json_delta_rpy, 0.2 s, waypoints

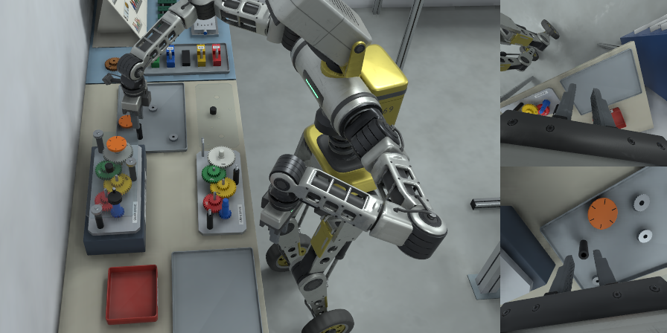R 515 -312 933, 0 0 -100, -49 -87 0, 33. L 333 325 1122, 0 0 -100, 80 59 0, 26. Base. Camera 726 1016 2261, -27 -60 -76, -93 36 5

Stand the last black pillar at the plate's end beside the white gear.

{"right": {"position": {"x": -0.2, "y": -0.1, "z": -18.6}, "rotation": {"roll": 0.0, "pitch": 0.1, "yaw": 0.0}}, "left": {"position": {"x": 0.3, "y": 0.2, "z": -0.2}}, "base": {"forward": -0.1, "left": 0.0, "turn_left": 0.0}}
